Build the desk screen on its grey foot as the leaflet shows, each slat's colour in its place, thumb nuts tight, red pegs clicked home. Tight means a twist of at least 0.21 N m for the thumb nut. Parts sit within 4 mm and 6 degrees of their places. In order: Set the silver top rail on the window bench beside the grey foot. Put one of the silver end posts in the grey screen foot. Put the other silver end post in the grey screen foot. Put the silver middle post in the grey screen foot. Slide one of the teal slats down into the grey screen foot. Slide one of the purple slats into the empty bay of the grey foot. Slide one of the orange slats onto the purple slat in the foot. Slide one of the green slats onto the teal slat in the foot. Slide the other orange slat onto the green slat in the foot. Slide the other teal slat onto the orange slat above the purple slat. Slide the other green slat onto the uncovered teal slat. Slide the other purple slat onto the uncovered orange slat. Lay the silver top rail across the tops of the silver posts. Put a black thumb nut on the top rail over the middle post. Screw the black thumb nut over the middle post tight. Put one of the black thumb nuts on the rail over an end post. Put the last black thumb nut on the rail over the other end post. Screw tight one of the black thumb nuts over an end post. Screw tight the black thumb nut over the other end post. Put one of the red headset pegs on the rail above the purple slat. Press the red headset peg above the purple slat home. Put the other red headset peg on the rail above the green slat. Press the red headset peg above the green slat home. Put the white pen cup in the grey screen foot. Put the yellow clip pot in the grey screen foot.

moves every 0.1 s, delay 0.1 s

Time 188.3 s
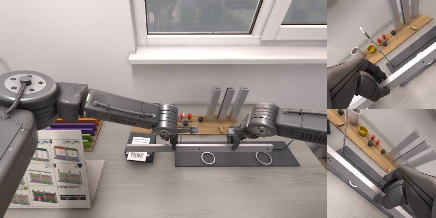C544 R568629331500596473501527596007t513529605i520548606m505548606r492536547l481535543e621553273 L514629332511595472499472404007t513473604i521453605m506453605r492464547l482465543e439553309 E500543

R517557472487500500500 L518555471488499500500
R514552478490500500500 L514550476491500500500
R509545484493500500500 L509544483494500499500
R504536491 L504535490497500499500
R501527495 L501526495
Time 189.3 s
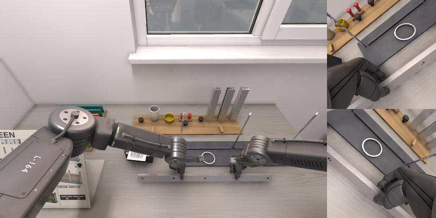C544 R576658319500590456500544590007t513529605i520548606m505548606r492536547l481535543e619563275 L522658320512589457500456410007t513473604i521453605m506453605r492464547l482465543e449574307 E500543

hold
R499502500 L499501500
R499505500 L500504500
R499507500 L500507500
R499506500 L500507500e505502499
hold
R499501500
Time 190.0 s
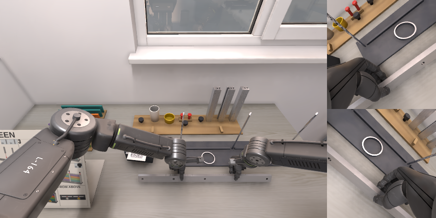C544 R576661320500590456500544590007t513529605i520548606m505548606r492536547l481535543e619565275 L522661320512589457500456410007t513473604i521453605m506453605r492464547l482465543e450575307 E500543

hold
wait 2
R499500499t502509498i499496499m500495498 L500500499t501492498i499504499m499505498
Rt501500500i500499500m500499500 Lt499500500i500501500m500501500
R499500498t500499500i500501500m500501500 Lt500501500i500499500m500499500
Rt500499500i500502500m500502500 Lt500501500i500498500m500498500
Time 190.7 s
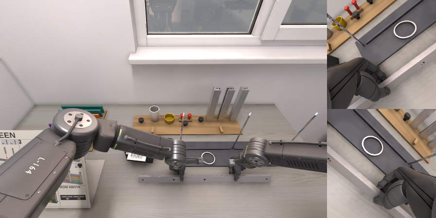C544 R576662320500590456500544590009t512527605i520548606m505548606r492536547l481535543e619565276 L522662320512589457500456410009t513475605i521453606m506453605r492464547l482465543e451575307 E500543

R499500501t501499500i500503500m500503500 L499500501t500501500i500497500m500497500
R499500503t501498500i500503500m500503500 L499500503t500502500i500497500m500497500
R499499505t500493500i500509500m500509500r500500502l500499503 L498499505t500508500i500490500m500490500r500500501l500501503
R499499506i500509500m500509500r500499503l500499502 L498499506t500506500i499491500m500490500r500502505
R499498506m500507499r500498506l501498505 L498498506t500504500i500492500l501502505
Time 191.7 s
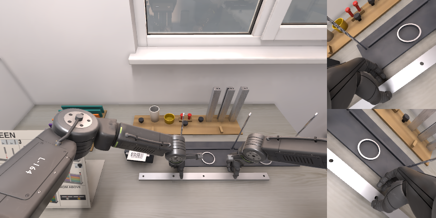C544 R576661324500590456500544590028t512519605i520560606m505560605r492534553l482532548e617565278 L522661324512589457500456410028t513481605i520440606m505441605r492466553l482467548e451575307 E500543

R499479503l500500501 L499480504r500500502l500500501
R499481502e502489499 L500481501l501501502
R499486501r500499501 L499486500
Rl500501501
hold
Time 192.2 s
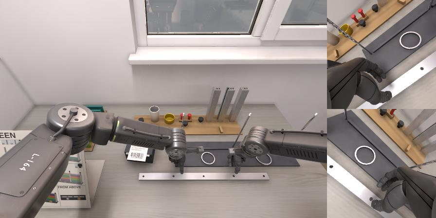C544 R576655326500590457501543590028t512519605i520560606m505560605r492534555l482532549e618562277 L522655326512589457500457410029t513481605i519440606m505441605r492466555l482468550e450572308 E500543

hold
R499492502501500500500t500498499i500502499m500502500 L493494499501500500500
R497483505503500500500t500493499i500507499m500507500 L485487499502501501500
R496469509505500500500t500493500i500507500 L473477499504502501500
R494458513507500500500 L463470499506502501500e466472501
R493448517509500499500 L454463498507503501500
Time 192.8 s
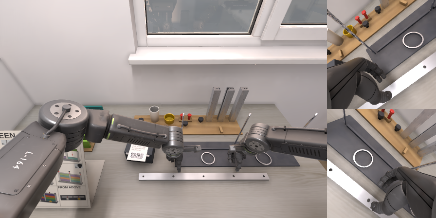C544 R575650327500591459501541591038t512514604i520565605m505565605r492534555l482533550e618560276 L518651326511590459499458409028t513481605i519440606m505441605r492466555l482468550e445569308 E500543

R492442519510500499500 L449459497508503501500
R492439520510499500500e503479495 L447457497508503502500e464478492
R492439521510499500500e502479496 L446456498508503502500e447466483
R493440526510500500500e497479502 L446456498508503502500e449466479
R493443530510500500500 L445455498508504501500e446466472
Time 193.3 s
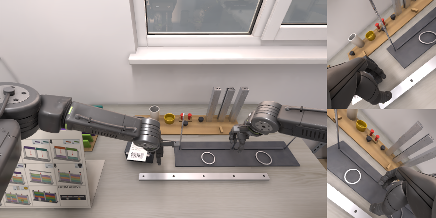C544 R573627336500596472500528596042t512512605i520567606m505567605r492534555l482533550e621552273 L498635326508595469496469405028t513481605i519440606m505441605r492466555l482468550e425555305 E500543

R492448537510500500500 L446456497508504502500e448470468
R492453542510500500500 L446456498508504502500e450473463
R493461550509500500500 L446456498508503502500
R494469555509500500500 L445456498508503502500
R495478559508500500500 L445456498508503502500
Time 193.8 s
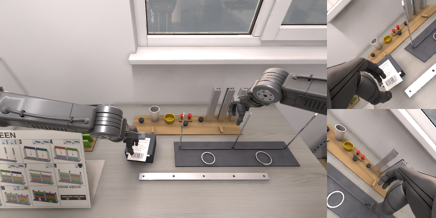C544 R570606353500599485500515599042t512512605i520567606m505567605r492534555l482533550e617545278 L476617326505598481492481402028t513481605i519440606m505441605r492466555l482468550e403542292 E500543

R495485561507500500500e467498534 L446456498508503502500
R496492563506500500500e462502536 L446457497508503502500
R496496564506500500500e457506537 L447457498508503502500
R497498564506500499500e451511538 L451460498507503502500
R497500562506500499500 L456465498506503502500
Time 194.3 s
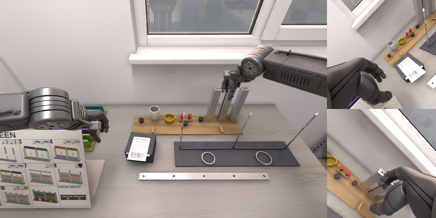C544 R569599379500600493500507600042t512512605i520567606m505567605r492533555l482533550e604544292 L453598326502600493488493401028t513481605i519440606m505441605r492466555l482468550e384540268 E500543

R498507552505500499500 L466473498505502502500
R498515540505500500500 L476480498504502502500
R500521523 L487488499502501501500
R501521511
R502515502
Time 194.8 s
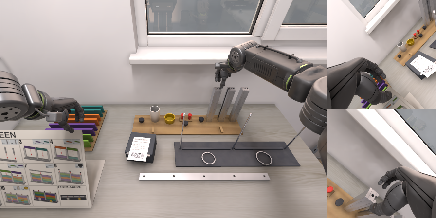C544 R568602400500600499500501600042t512512605i520567606m505567605r492533555l482533550e585552304 L440588326500600500485500401028t513481605i519440606m505441605r492466555l482468550e378545253 E500543

hold
R501503498
hold
hold
hold
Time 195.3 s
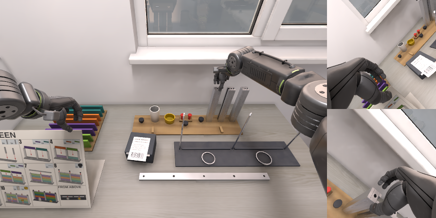C544 R568607401500600500500500600042t512512605i520567606m505567605r492533555l482533550e584554304 L439587326500600500485500401028t513481605i519440606m505441605r492466555l482468550e378545253 E500543

hold
hold
R501499498 L502500499
hold
hold
R501499498
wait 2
R501508498
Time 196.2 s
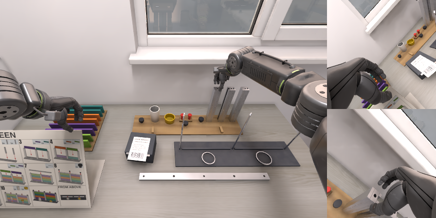C544 R568607401500600500500500600042t512512605i520567606m505567605r492533555l482533550e584554304 L440587326500600500485500401028t513481605i519440606m505441605r492466555l482468550e378545254 E500543

R501515497
R501521497500501500500
R500520497
R500514498
R500507498
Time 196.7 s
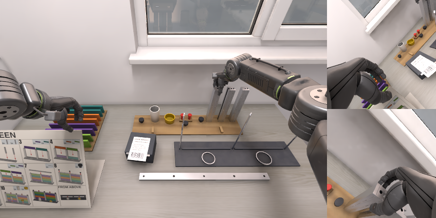C544 R568613401500600500501500600042t512512605i520567606m505567605r492533555l482533550e584557304 L440587326500600500485500401028t513481605i519440606m505441605r492466555l482468550e378545254 E500543

R500501498
hold
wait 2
Rt500507500i500495500m500496501
R500500498
Ri500495500m500495500
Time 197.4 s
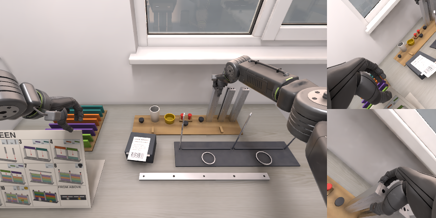C544 R568614401500600500501500600038t512515605i520565606m505565605r492533555l482533550e583558304 L440587326500600500485500401028t513481605i519440606m505441605r492466555l482468550e378545254 E500543

Rt500505500i500494500m500494500
Rt500505500i500494500m500494500
Rt500505500i500494500m500495500
Rt500501500m500494500
Rt501508498i499496499m500496498l500500499
